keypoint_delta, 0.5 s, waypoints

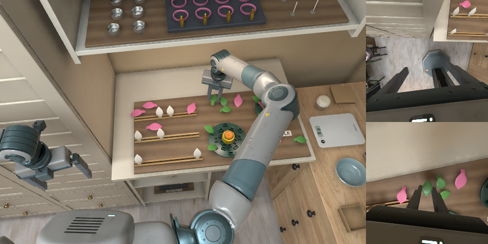R 105 1060 747, -5 100 0, 97 5 -26, 33. L -396 798 267, 0 100 0, 97 0 26, 128. Base. Camera 1120, -4 86 50, 100 4 0

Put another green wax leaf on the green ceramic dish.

R535487363503476590497476618 L500500501499501500499501500 B500500500
